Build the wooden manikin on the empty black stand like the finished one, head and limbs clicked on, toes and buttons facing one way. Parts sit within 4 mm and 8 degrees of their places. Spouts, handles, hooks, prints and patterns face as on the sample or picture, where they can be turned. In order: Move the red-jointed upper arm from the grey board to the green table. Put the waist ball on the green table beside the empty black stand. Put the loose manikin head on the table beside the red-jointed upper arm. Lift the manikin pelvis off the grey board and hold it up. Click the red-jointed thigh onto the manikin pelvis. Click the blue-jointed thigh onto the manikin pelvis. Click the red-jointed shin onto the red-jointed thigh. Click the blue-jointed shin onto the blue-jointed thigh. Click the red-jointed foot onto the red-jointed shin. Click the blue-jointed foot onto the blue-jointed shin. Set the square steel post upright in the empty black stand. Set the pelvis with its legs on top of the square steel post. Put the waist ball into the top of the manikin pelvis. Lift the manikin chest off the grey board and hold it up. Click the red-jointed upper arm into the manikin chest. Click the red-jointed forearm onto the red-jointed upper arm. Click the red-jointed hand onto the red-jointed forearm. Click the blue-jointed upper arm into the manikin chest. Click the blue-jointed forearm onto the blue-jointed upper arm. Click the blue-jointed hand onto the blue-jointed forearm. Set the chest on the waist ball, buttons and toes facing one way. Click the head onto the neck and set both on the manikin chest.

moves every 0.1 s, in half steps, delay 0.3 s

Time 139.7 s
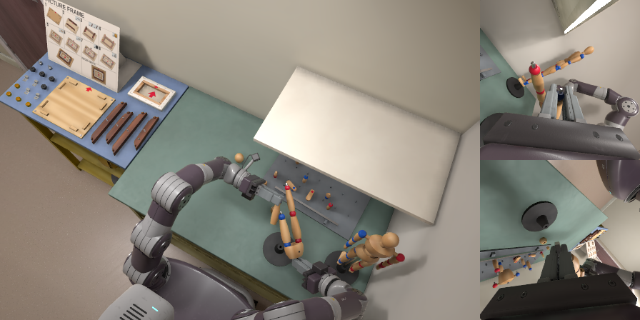C564 R540783300446561558416459464007e521703253 L529756342584491447462421453015e449715333

L499498498
hold
hold
hold
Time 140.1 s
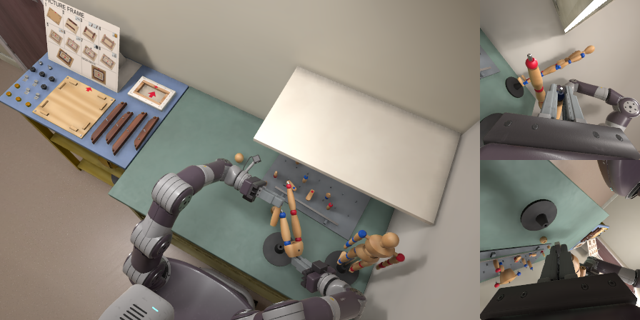C564 R540783301447560559416458466007e521702253 L530756340584491447462421453015e450715332

hold
hold
L500496500
R498498501
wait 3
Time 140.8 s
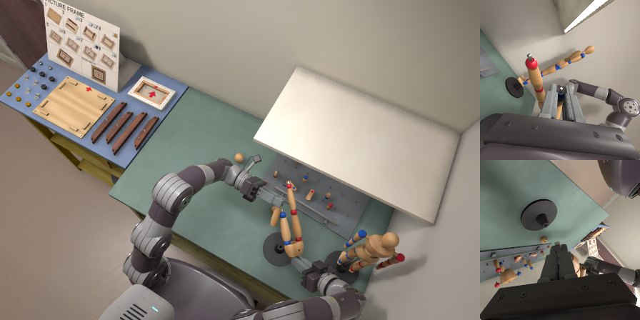C564 R540783301447560560416458466007e521702253 L530756341584491447461421453015e450715332

L486492515
L474484536501498502500
R497496499 L457470557503496505500
R497496502 L447458572504492507500
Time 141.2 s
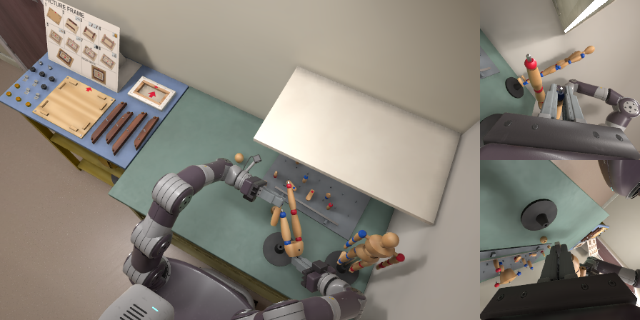C564 R540783301447560559416459466007e521702253 L530756341584491447461421453015e450715332

R488490516503500501500 L439450574506490510500
R478484538505498501500 L438444573507486512500
R462474563509494504500 L433442568506484515500
R449466580512492505500 L429440566507482517500
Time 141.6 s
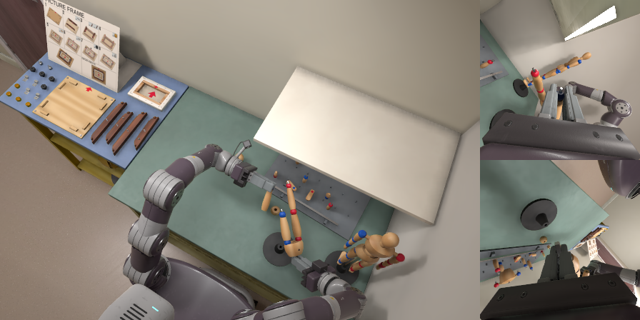C564 R540783302446560559416459466007e521702253 L521750353587495450467420450015e444713334

R437460582513492506500 L426440561507478517500
R429458578514492508500 L426440556505476518500
R422456570513492511500 L423440551506474519500
R418454566514490513500 L420438546506470519500
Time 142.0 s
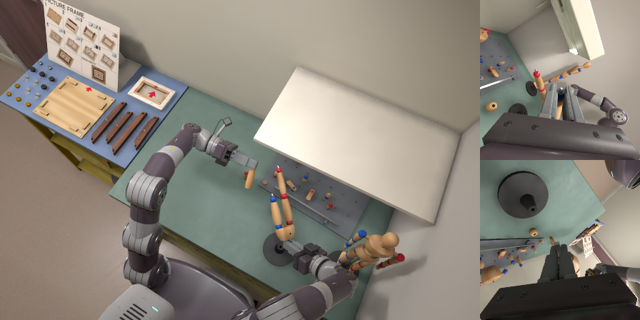C564 R531778316443556560418459460007e518702255 L507738368592507461482420443015e434709331

R413452557512490514500 L419438540506468519500
R409450550512490516500 L419438532504466519500
R405450543510490517500 L421440527504466519500
R401450536510488517500 L424442520503464517500
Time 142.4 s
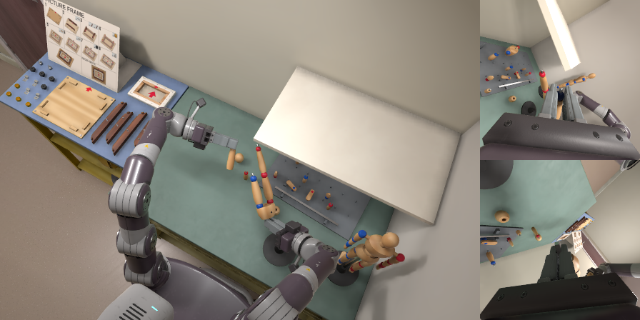C564 R515769331435547560424457452007e513701257 L491726378596521480504421438015e426704324

R399450525508488518500 L427444514503464514500
R400448518509488520500 L429444509505462513500
R406450510506488519500 L431446500504462511500
R417456504505488518500 L437450495503462510500
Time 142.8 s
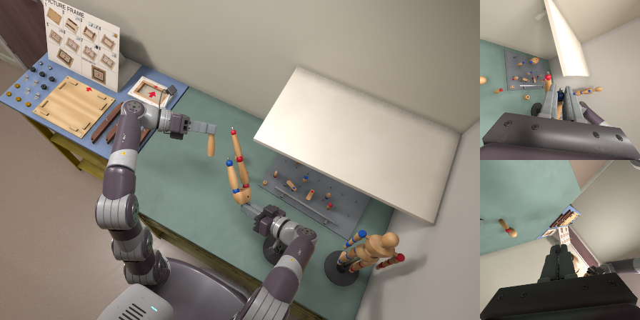C564 R493759340425535556434451443007e508700257 L473713384594534507531425441015e420700312

R442468499503492514500 L449460488503466510500
R464480498502494508500 L462472482502470508500
R485488497 L482490480502480503500
L499506482501492502500
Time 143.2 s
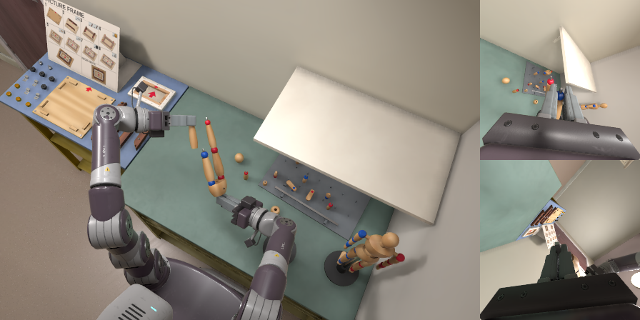C564 R477751342418526552444446437007e506700257 L461704384587539529549429449015e419698303

R501498497501500502500
hold
L501500497
hold
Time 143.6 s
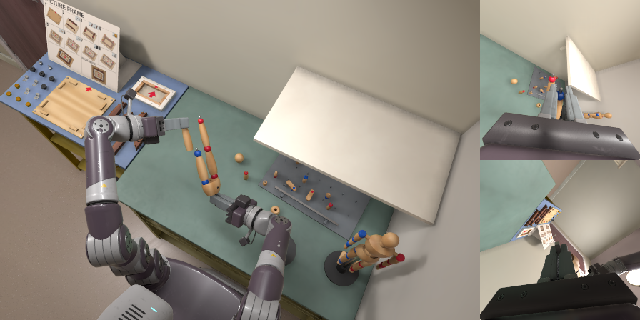C564 R474749342417524550446445436007e506700256 L458703381582541539556431454015e420698294

L501498497
hold
hold
hold
hold
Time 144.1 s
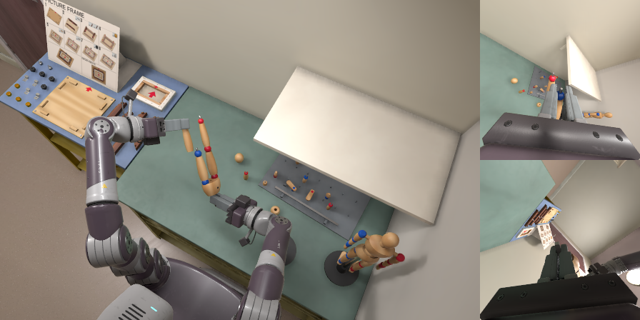C564 R474749342417523550446445436007e506700256 L458703381582541539556431455015e420698293

R502498499 L502498496
hold
L503498498
hold
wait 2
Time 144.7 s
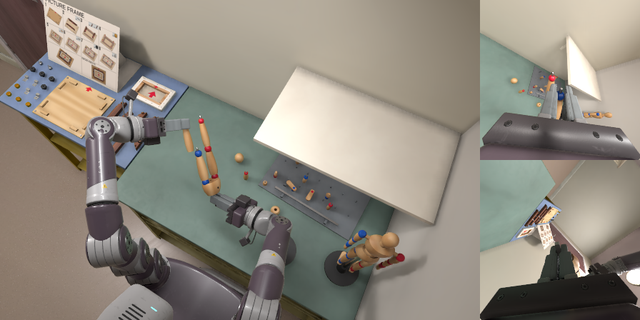C564 R474750342417523550446445436007e506700257 L458703380582541539556431454015e420698293

L506502510502498499500
L514504520
L516504523501498497500
L513502518
L506500510
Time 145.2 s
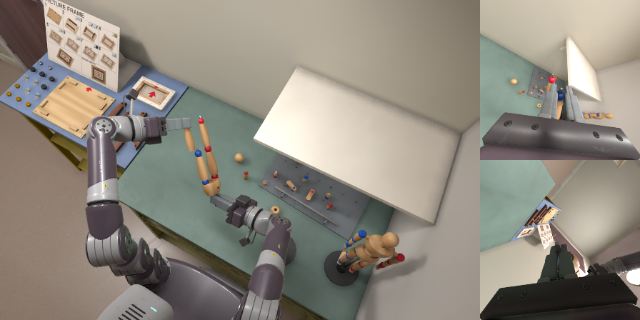C564 R474749342417523550446445436007e506700257 L459703382582541539556431454015e420698293

L501498502500498500500
L501498497
hold
hold
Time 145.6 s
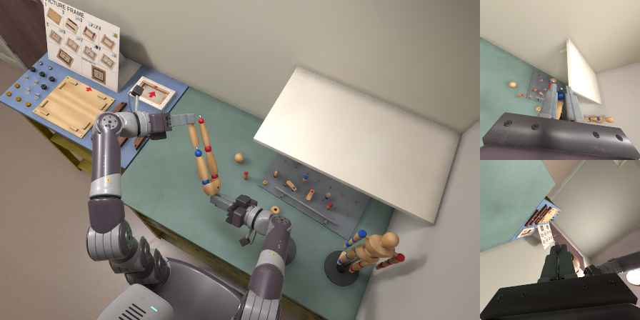C564 R474750342417523550446445436007e506700257 L461704386582540540556430455015e420698296

hold
L499500498
hold
L501502497
L503504494498502501500
L503506489
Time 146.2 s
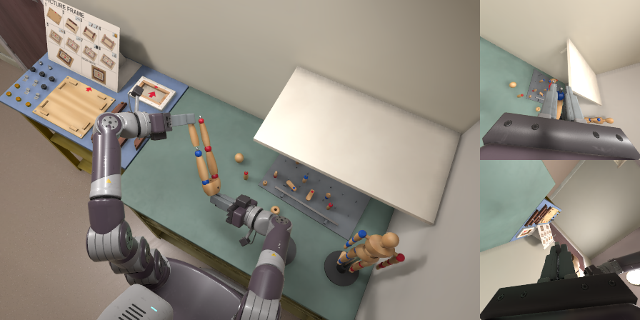C564 R474750342417523550446445436007e506700257 L461704386582540541556430455015e420698296

L502506487500500500500
L501504490
L502502492
hold
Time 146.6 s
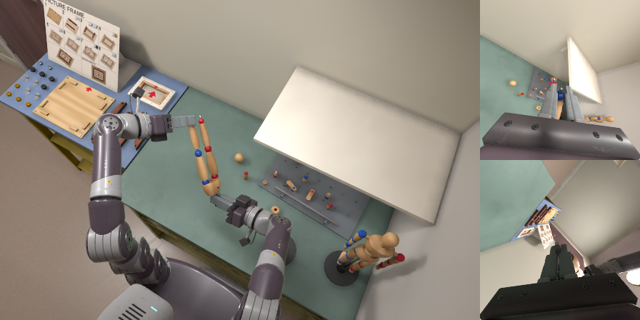C564 R474750342417524550446445436007e506700257 L462705384582540540556430455015e420698295

L501500497
hold
hold
R500496500501502502500 L501500497
R499496503 L501502495
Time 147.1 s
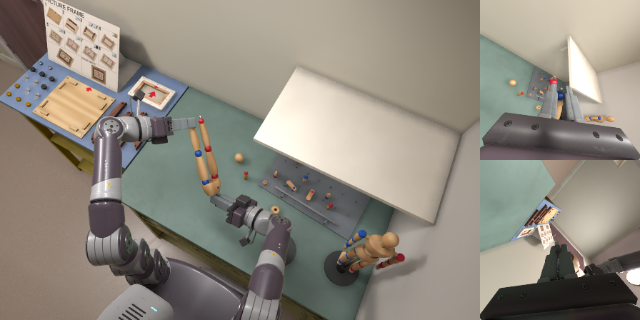C564 R474750342417524550446445436007e506700257 L462706383582540540556430455015e420698294

R498494504499502503500 L503504494498502501500
R498492504 L504506491
R497492506499504503500
L504506491
R499490505
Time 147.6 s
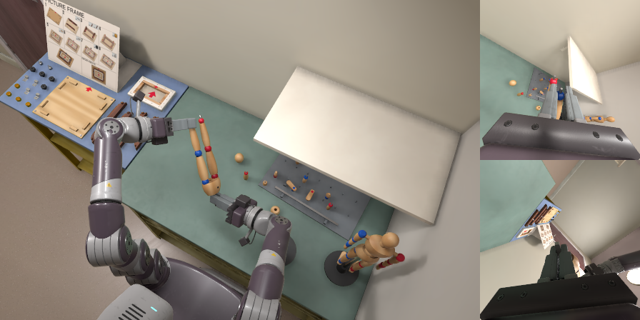C564 R474750342417523550446444437007e506700257 L462706383582540540556430455015e420698293

hold
hold
hold
R499492505 L503504494
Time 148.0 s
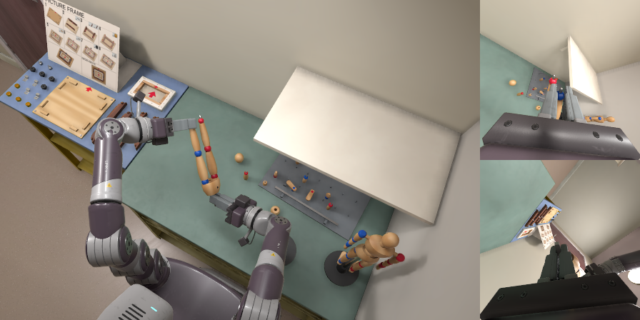C564 R474750342417524550446444437007e506700256 L462707383582540540556430456015e420698293

R499494503501502502500 L502502496498502501500
R500496500501500502500 L501500497500500500500
R501496497 L500498500
R501498495502498499500 L498496501
hold
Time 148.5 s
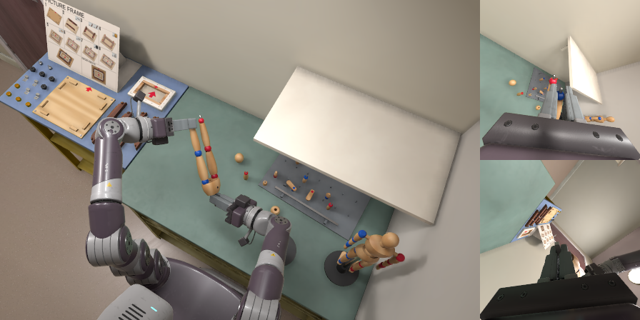C564 R474750342417524550446444438007e506700256 L462707383582540540556430456015e420698293

L498496501
hold
hold
L498496501502498499519
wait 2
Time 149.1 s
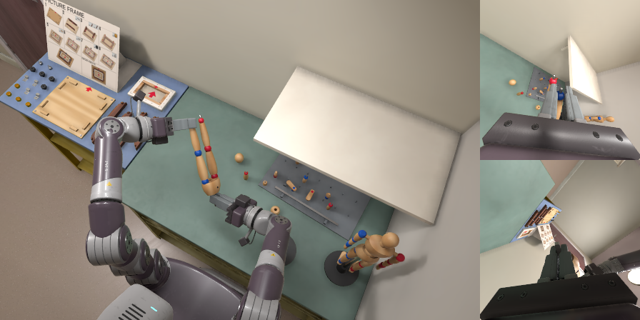C564 R474749342417524550446444437007e506700256 L462707384582541540556430456015e420698294

R501498497
L492492493
L474484483
R501486502 L453484462
